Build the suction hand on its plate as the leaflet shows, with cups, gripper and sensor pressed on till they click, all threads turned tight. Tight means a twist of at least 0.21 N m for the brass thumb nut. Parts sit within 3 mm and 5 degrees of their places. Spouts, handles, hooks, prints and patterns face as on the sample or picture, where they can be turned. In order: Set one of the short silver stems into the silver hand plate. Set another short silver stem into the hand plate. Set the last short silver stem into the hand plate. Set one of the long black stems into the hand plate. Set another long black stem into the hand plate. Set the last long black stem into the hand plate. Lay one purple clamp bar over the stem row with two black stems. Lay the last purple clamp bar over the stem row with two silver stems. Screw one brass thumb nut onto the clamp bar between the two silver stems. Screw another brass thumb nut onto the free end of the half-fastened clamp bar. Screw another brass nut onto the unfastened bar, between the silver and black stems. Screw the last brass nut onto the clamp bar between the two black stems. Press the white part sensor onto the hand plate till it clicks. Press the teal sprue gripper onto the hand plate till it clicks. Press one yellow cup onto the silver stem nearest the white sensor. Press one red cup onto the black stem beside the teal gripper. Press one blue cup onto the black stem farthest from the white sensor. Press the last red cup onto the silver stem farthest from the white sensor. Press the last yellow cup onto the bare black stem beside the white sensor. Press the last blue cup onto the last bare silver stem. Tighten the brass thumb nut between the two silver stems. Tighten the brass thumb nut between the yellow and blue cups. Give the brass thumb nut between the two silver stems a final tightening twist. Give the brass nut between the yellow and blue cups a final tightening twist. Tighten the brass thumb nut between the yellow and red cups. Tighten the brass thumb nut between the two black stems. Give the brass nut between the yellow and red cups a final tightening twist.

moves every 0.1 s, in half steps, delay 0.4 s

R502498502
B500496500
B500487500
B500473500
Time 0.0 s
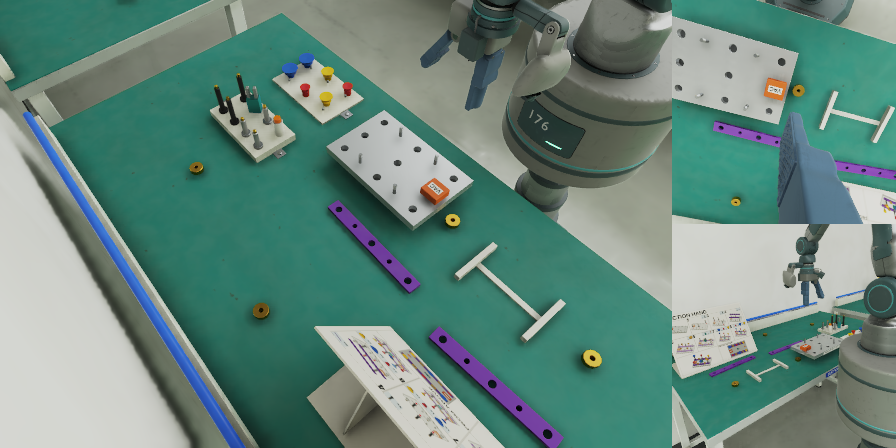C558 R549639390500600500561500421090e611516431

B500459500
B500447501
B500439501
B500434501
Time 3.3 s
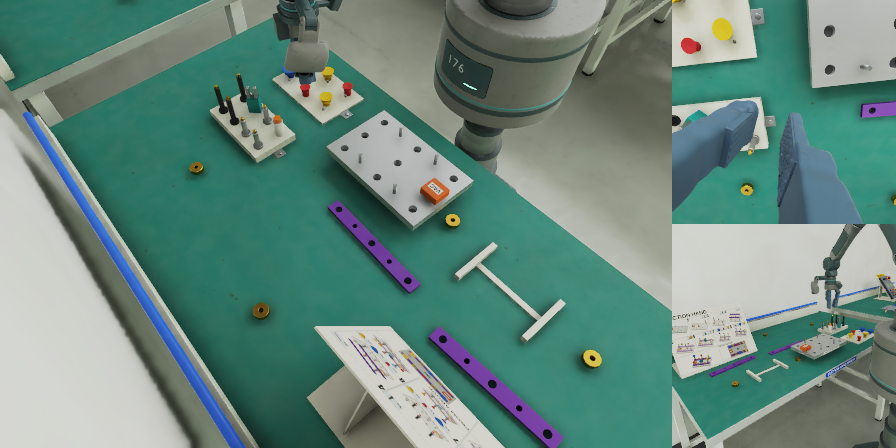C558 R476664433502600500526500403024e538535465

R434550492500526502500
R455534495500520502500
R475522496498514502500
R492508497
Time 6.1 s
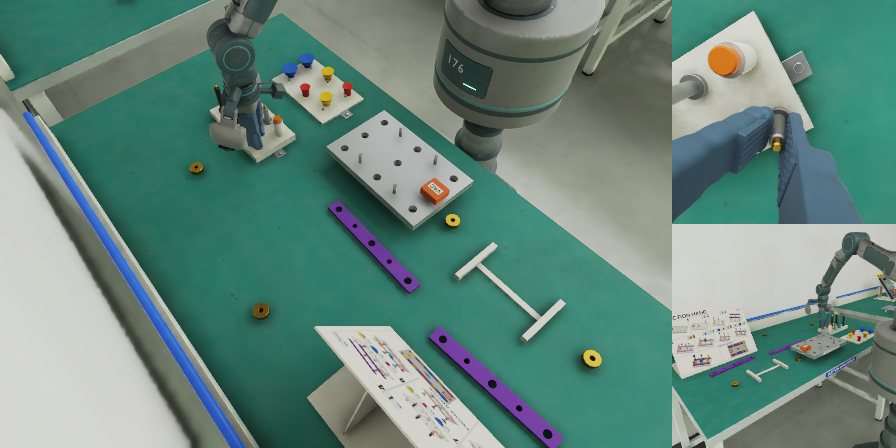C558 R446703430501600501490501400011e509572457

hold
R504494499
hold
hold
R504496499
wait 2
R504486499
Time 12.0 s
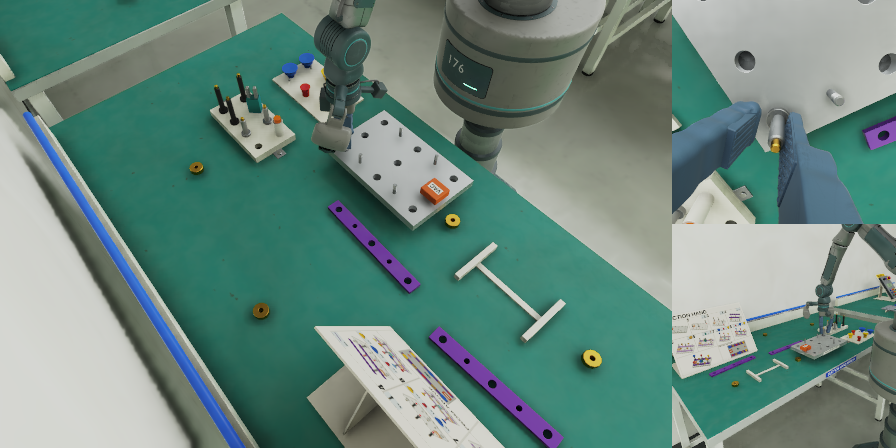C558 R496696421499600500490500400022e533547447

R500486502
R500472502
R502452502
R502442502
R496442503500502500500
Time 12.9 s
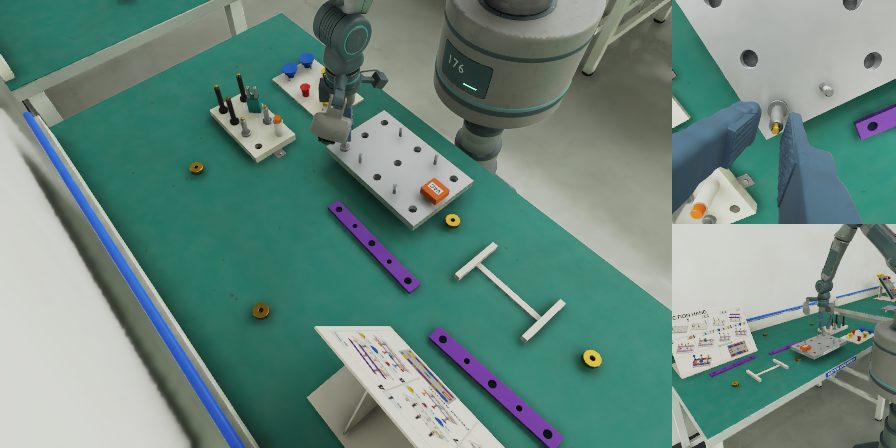C558 R496688420499600500490500400022e537542450

R407498558500522500500
R402504563500522500500
R400510563500522502500
R402514561502522502500
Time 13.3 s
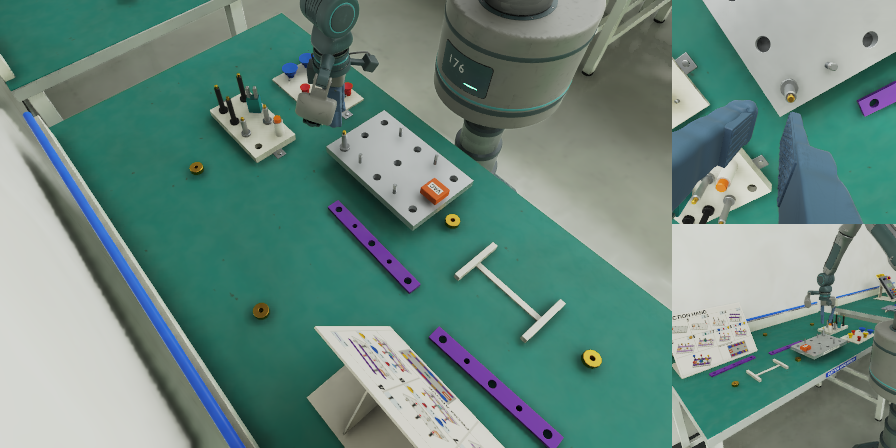C558 R490681424500600500483500401025e537540455

R405518558502522502500
R415518551500522502500
R429518543500520502500
R454514529500516502500
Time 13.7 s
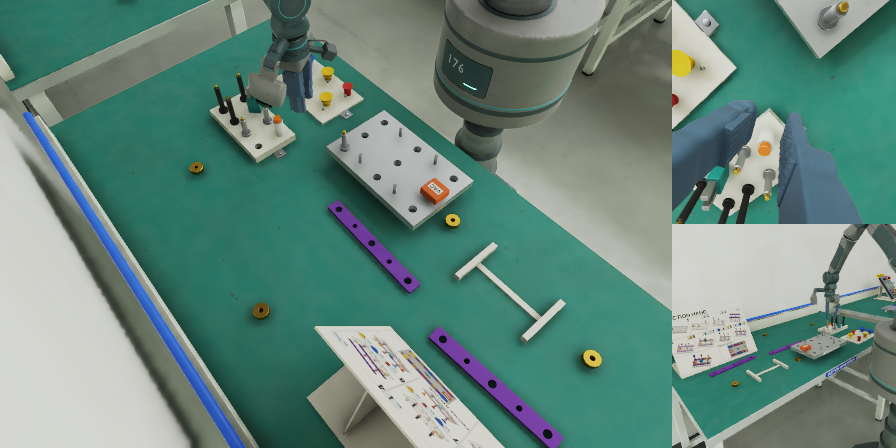C558 R470682436500600499468499405025e527545462

R474512518500510502500
R491504507500506502500
R498500502
hold
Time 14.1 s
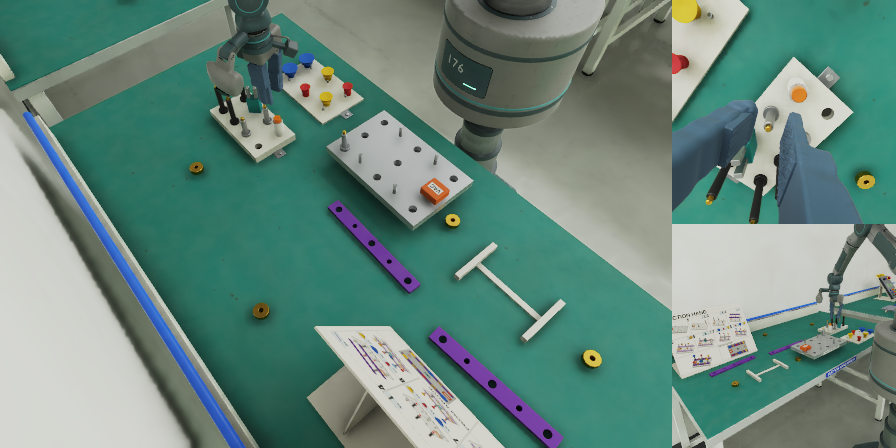C558 R453686447501600500454500411025e517554468

hold
hold
hold
R504496497
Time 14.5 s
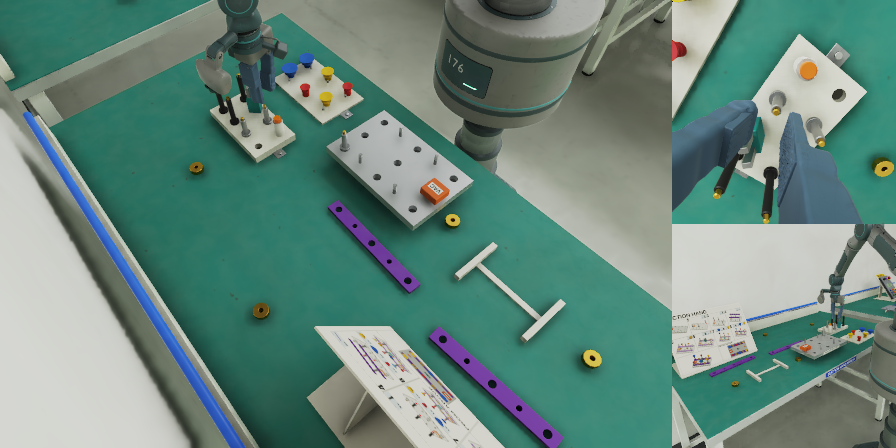C558 R449688449500600500449500414025e514556469

hold
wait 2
R504506499
R504518499
R504536499
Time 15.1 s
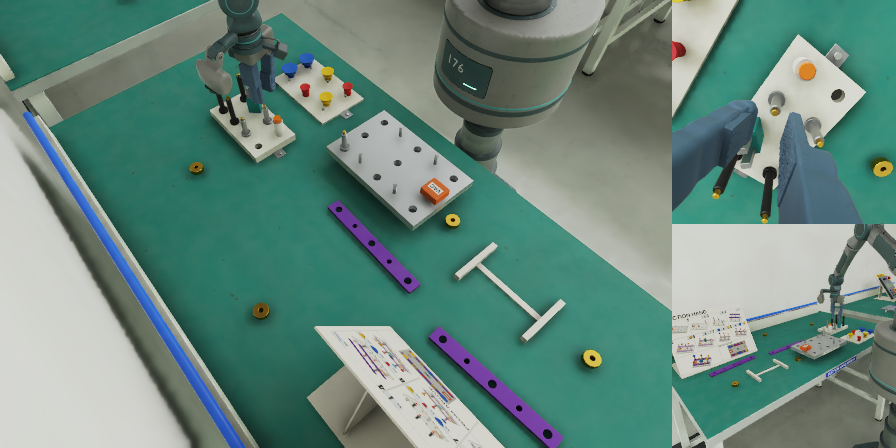C558 R449688449500600500449500414025e515556469

R504546499
R504552501
R505546503
R505534503
R505520503
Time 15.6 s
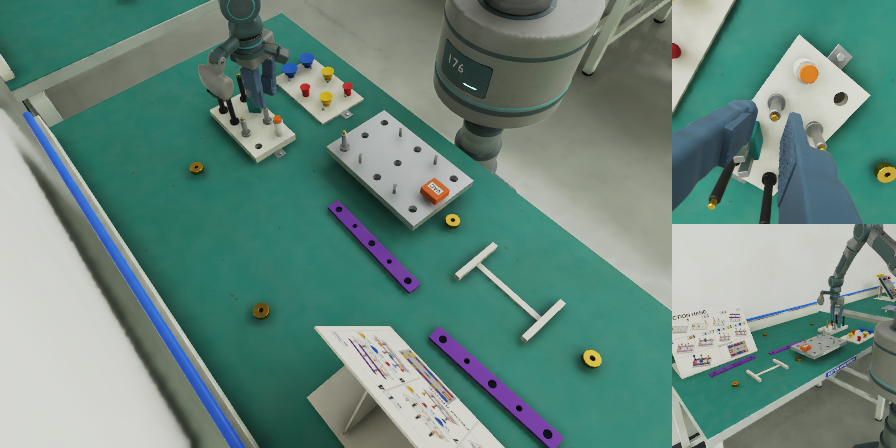C558 R449692449500600500449500414025e513559468

hold
R504500501
hold
R502498500500500500475
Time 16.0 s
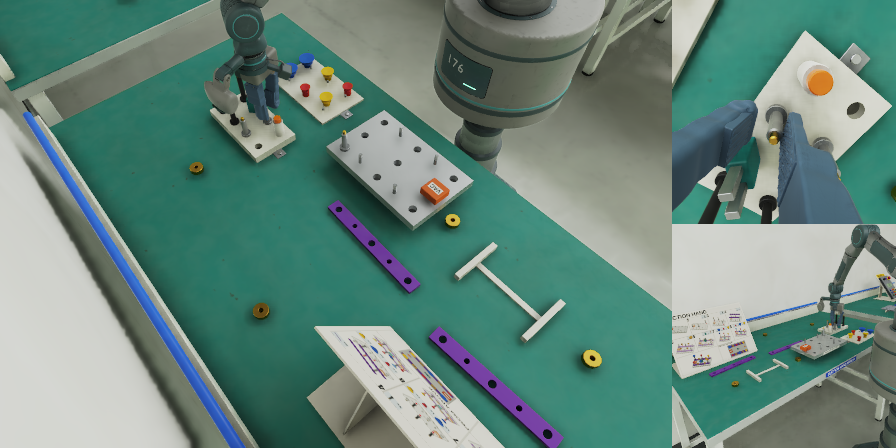C558 R450702449500600500449500414025e510564467

hold
hold
hold
hold
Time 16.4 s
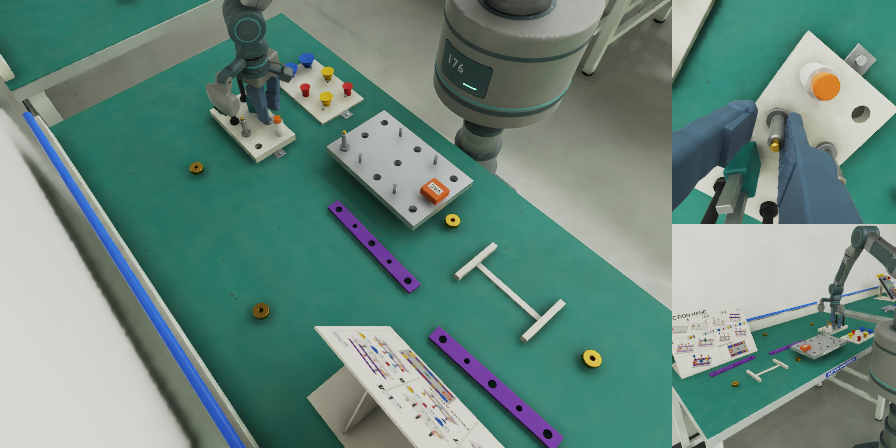C558 R450703450500600500449500414025e509565467

hold
hold
hold
R504486499
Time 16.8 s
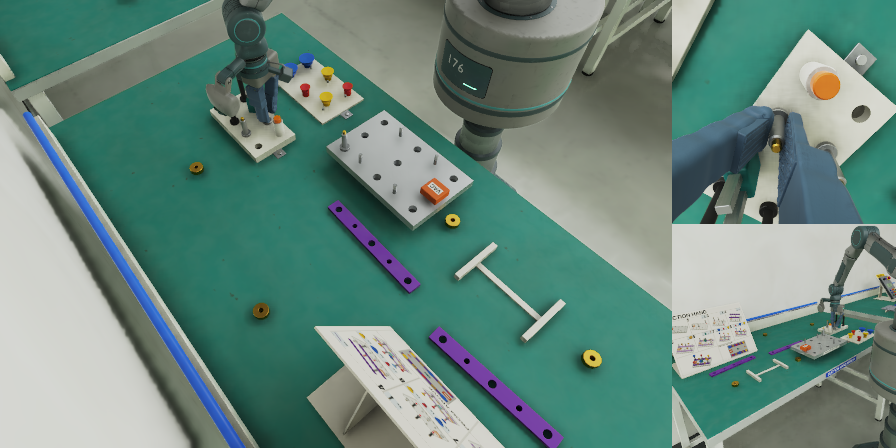C558 R450703450500600500449500414011e509565467

R504472499
R506452499
R510436499
R523424493
R544422485
R567430476
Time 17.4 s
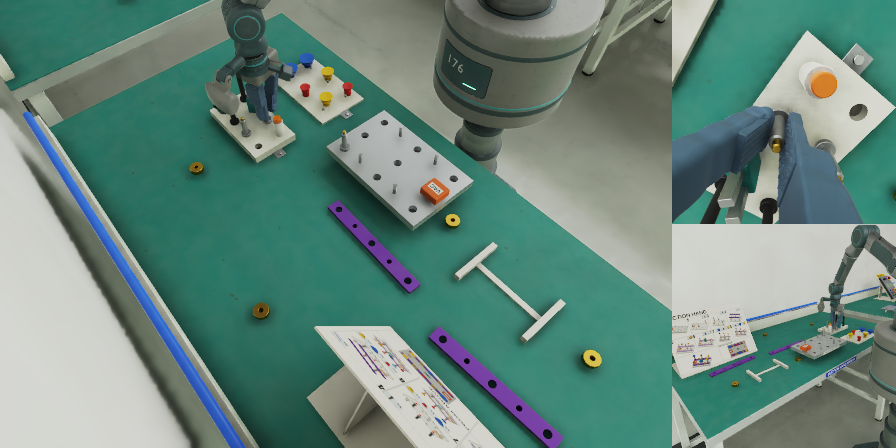C558 R450701450500600500449500414010e510564468

R584440469
R598456465
R606466464
R608476464
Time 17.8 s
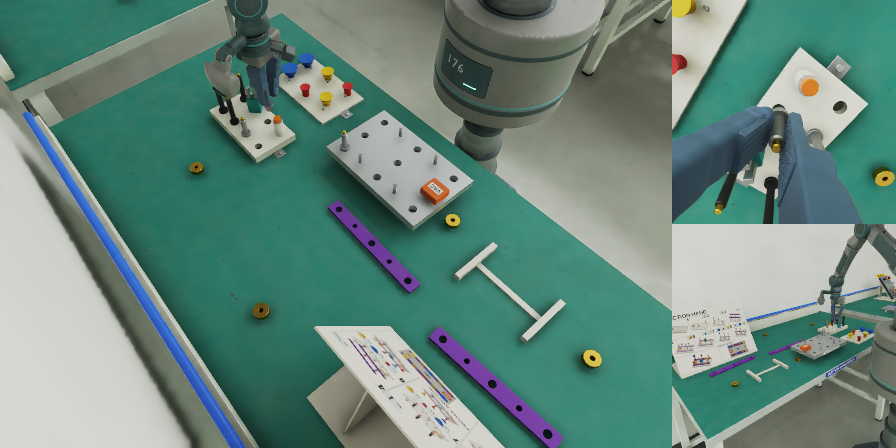C558 R454688448500600500449500414010e517553468

R608482464
R608488464
R610492464
R610498464
